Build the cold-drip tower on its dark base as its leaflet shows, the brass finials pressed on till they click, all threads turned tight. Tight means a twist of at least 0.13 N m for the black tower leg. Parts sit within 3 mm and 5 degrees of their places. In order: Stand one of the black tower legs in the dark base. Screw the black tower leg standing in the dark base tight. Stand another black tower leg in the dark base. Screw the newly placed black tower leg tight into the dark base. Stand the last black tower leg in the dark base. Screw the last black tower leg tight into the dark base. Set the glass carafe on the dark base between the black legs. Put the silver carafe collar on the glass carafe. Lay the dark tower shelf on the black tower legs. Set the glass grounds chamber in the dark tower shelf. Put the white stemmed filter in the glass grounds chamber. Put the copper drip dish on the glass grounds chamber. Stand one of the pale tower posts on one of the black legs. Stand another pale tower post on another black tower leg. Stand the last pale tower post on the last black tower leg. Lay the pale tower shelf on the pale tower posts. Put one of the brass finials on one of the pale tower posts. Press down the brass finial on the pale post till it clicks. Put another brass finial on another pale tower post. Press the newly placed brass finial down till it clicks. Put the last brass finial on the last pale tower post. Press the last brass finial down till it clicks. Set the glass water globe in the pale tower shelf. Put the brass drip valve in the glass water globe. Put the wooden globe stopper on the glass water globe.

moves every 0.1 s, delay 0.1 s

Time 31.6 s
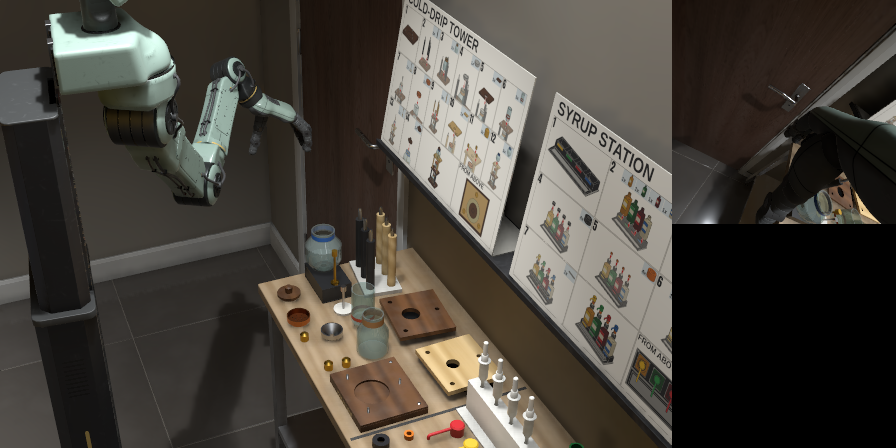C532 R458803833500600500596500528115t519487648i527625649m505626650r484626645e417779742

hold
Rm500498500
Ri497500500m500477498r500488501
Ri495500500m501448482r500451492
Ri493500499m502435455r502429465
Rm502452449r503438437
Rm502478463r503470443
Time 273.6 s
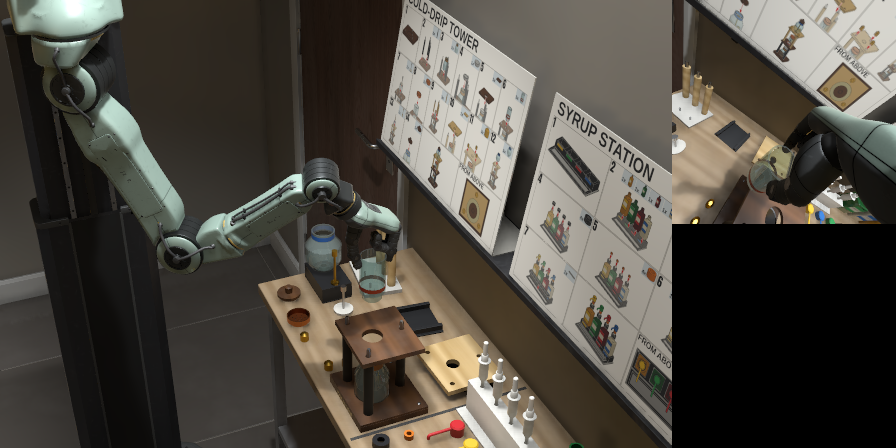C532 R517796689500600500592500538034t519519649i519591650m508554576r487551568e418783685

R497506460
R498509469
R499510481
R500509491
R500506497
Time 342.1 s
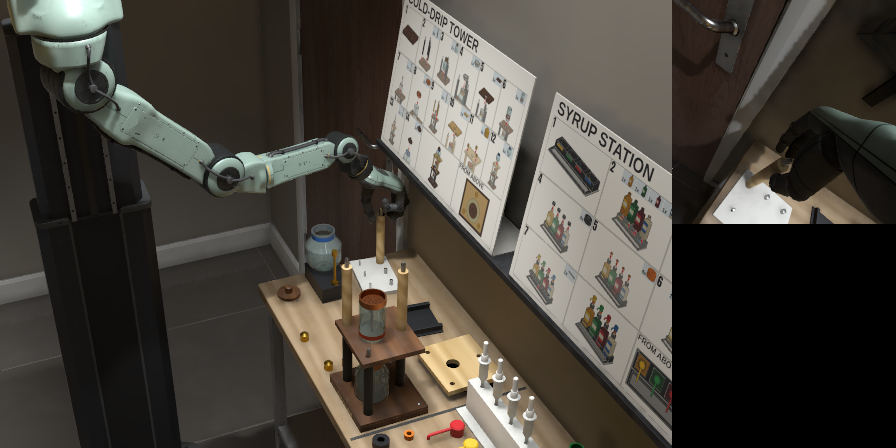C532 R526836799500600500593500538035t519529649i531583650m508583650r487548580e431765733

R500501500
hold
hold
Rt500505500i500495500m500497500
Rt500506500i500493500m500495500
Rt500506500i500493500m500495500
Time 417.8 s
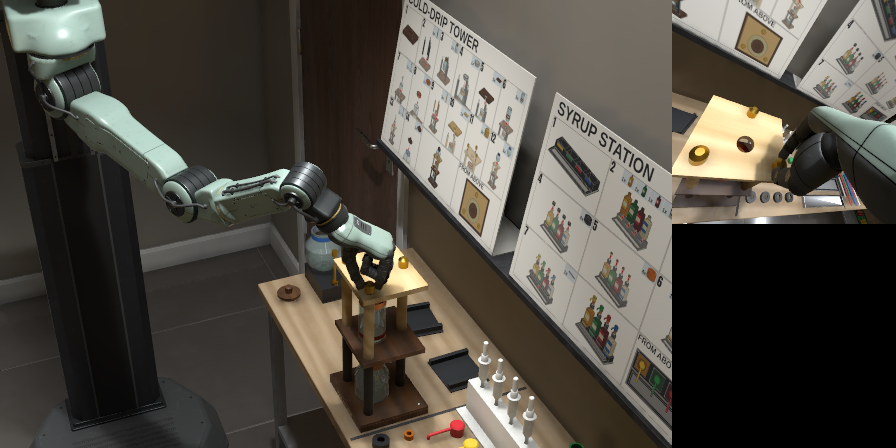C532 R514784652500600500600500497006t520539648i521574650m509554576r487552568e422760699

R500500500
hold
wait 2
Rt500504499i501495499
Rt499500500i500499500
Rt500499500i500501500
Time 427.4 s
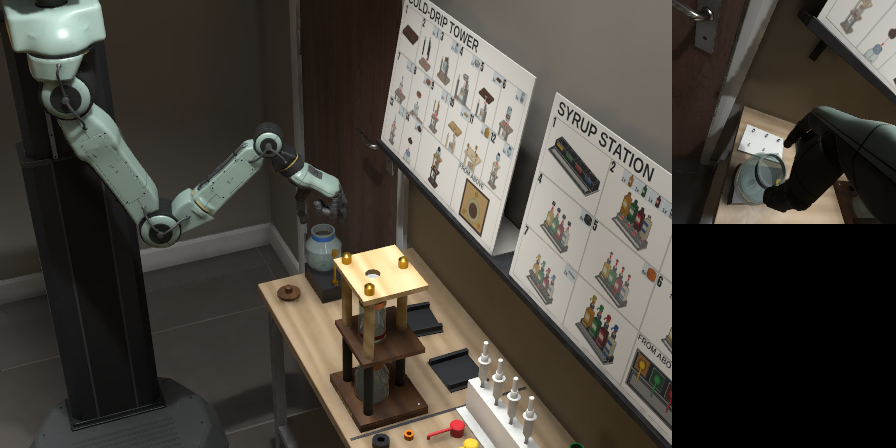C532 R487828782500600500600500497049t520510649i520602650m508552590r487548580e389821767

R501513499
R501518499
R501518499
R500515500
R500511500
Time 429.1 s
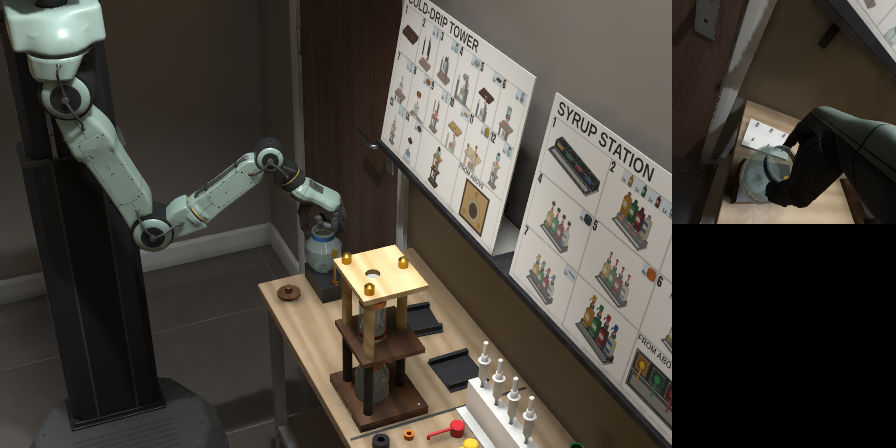C532 R488838782500600500600500497038t520516649i520594650m508552590r487548580e384823766

Rt500507499i500495499m500500499r500500499
Rt501512499i501491499m500499496r500500496
Rt501514498i501488498
Rt500512499m500500496r500500496
Rt500513499i501487498m500500496r500500497
Rm500500496r500500497
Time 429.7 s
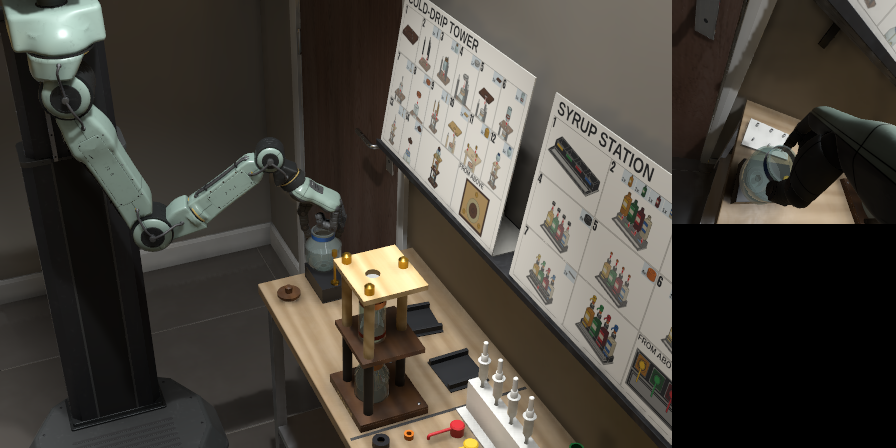C532 R488838782500600500600500497034t520518648i520592650m508552586r487548576e384823766

Rt501514499m500500496r500500497
Rm500500496r500501497
hold
Rm500500496r500501497
hold
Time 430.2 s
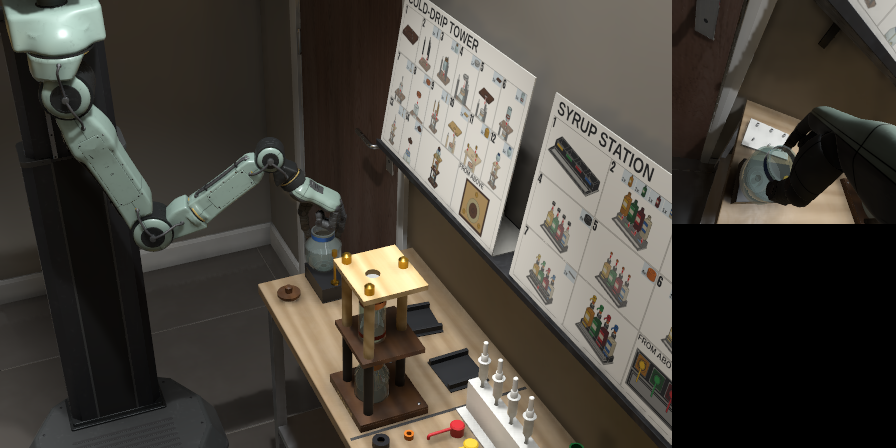C532 R488838782500600500600500497034t519519649i519592650m508552579r487549571e384823766

hold
Rm500502499r500501498
hold
hold
R500491500r500502499
R500482500
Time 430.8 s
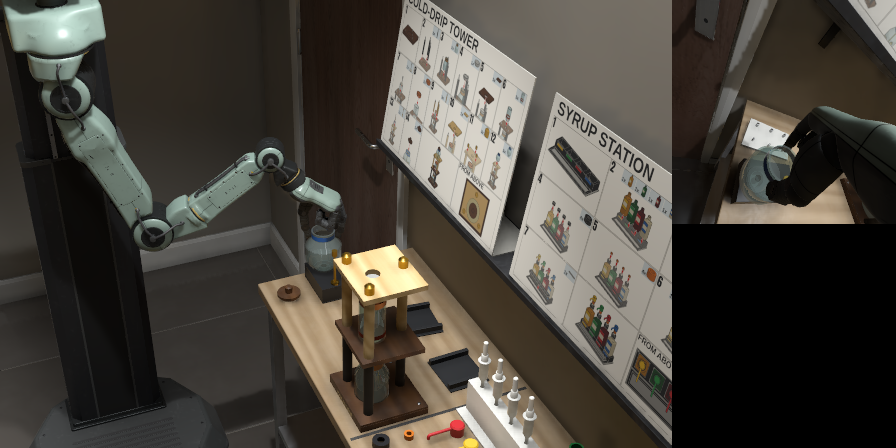C532 R488837782500600500600500497035t519519649i519592650m508554576r487550568e384823766

R501475500
R503471501
R511465505
R519461509
R527459504
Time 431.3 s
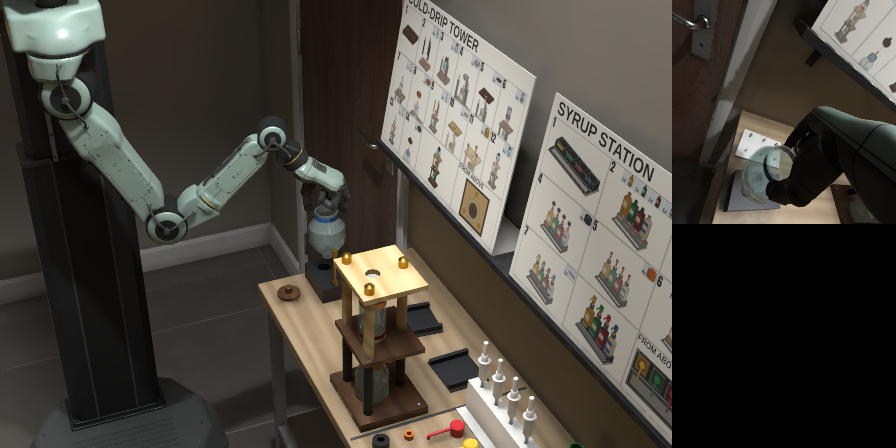C532 R491821783500600500600500496035t519519649i519592650m508554576r487552567e393819768

R530459496
R528459485
R524460477
R520461471
R518462468500499499500
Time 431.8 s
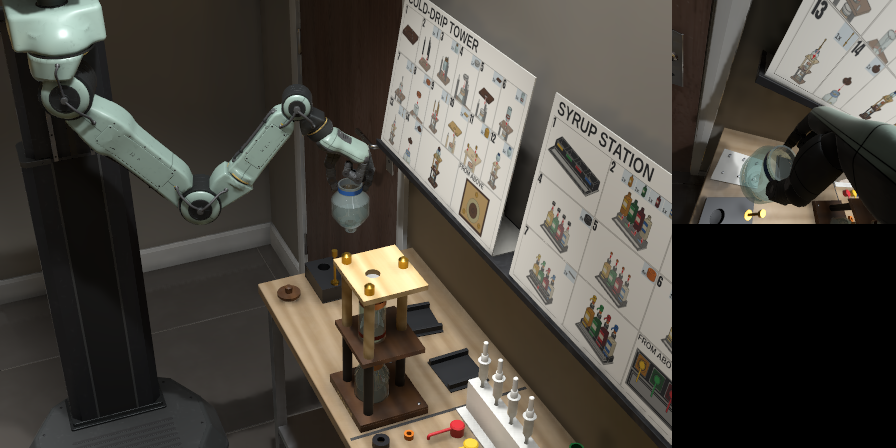C532 R506800777500600500600500497035t519519649i519592650m508554576r487552567e414805768

R515464465
R512465463500499500500
R511467461
R509468459500499499500
R508469458500499499500
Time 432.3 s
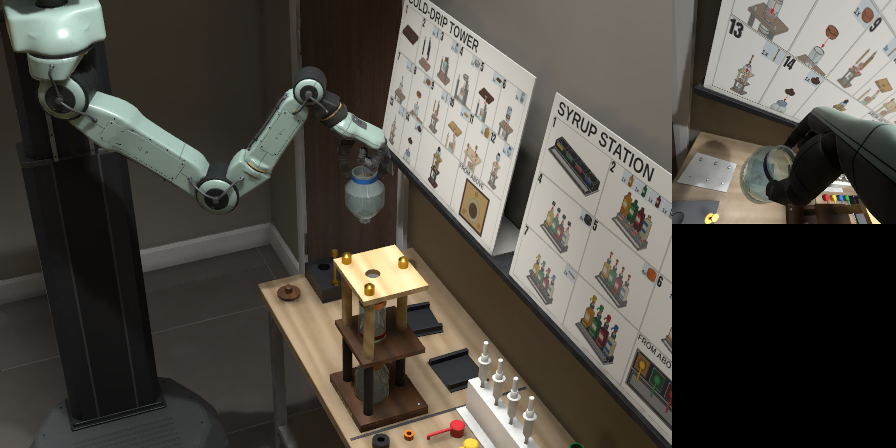C532 R514781757500600500600500498035t519519649i519592650m508554576r487552567e428791757

R507470457
R505472456500499500500
R504473455
R503474454
R502475453
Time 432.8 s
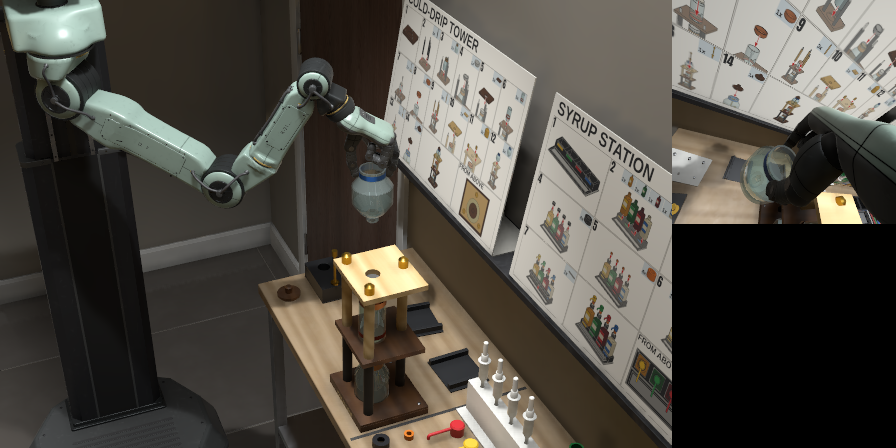C532 R517765732500600500600500500035t519519649i519592650m508554576r487552567e435777741

R502477453
R501479452
R500481451
R499482450
R498485451
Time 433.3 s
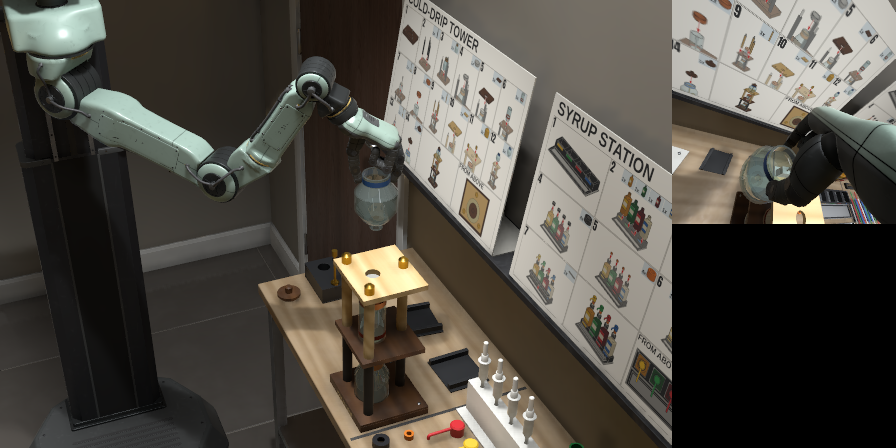C532 R518754705500600501600500500035t519519649i519592650m508554576r487552567e436763724

R497488450499501499500
R497493450
R496497452500502499500
R496502459500502499500
R496505467499502499500
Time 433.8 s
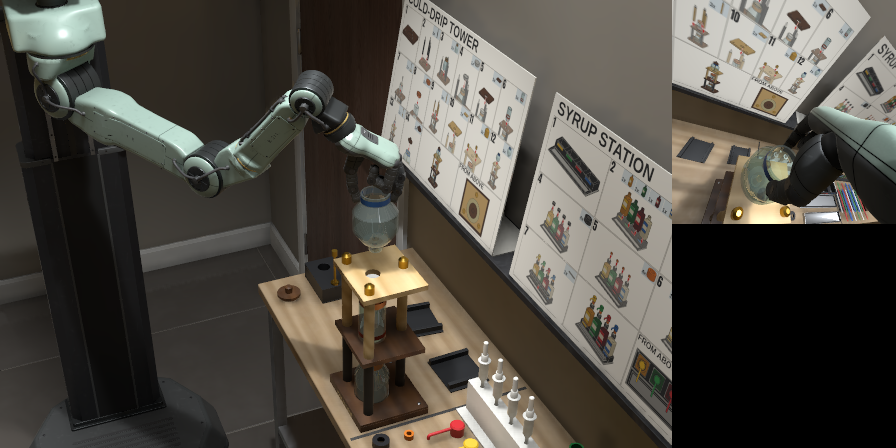C532 R517750678500600501600500498035t519519649i519592650m508554576r487552567e433751709

R497508479
R498508489499501500500
R499505496
Rt500514498m500500499
hold
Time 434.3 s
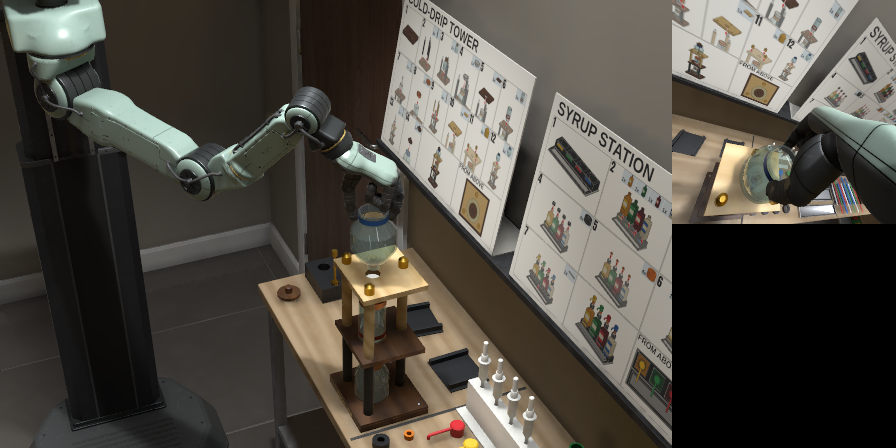C532 R516754669500600500600500497035t519519649i519592650m508554576r487552567e430750704

hold
hold
hold
hold
hold
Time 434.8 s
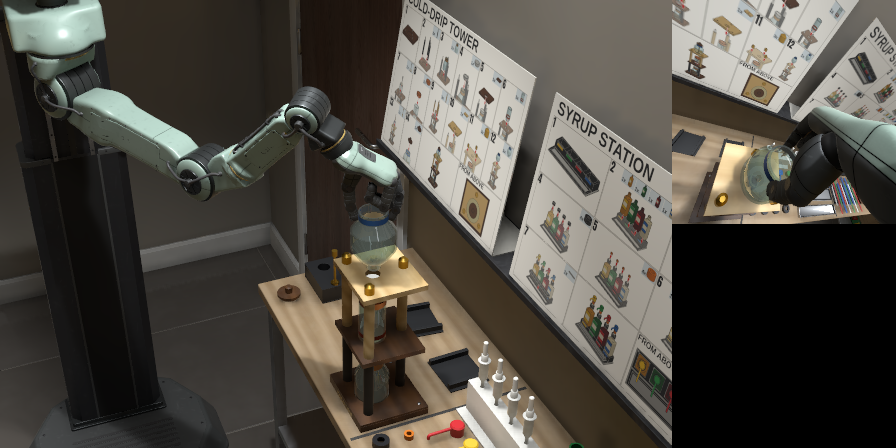C532 R516754669500600500600500497035t519519649i519592650m508554575r487552567e430750704

hold
hold
R499499501
hold
hold
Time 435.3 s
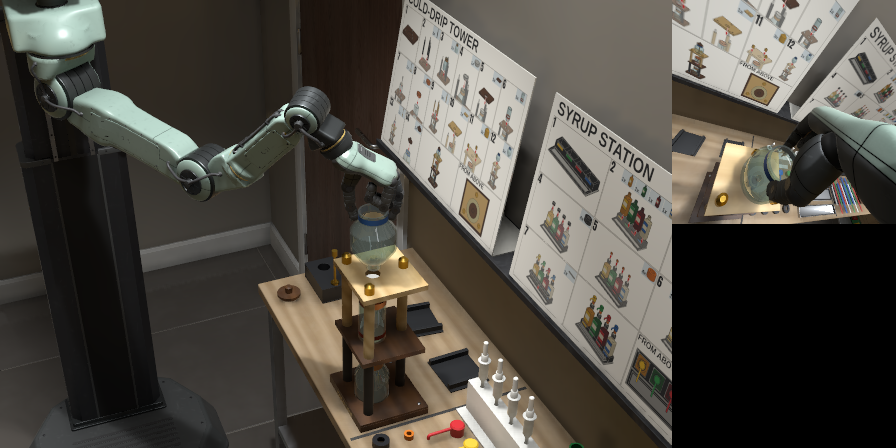C532 R516754670500600500600500497035t519519649i519592650m508554575r487552567e430750704

hold
R499502501
R498506501
R498508501
R499507500
